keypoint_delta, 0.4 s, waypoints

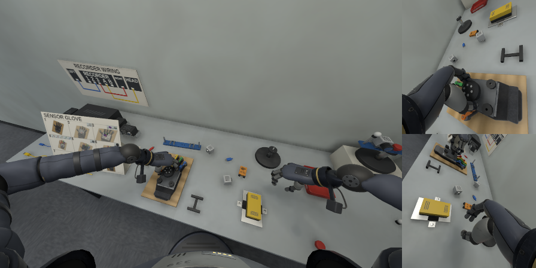R 329 546 211, 0 100 0, -77 1 64, 30, tips 15 24 125, 24 70 125, 7 70 125, -10 40 66, -21 39 60. L -158 603 301, -1 100 0, -91 -1 -41, 49, tips 15 -14 124, 24 -78 125, 6 -78 125, -9 -40 58, -21 -41 53. Base. Head 0 48. Camera 689, 0 74 67, 100 0 0

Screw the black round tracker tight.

R500500500503499497496500503t500500500i500499500m500500500r500500500l500501499 L500500500509500538491500464t501482497i498509499m500509498r499499498l500499497 B500500500
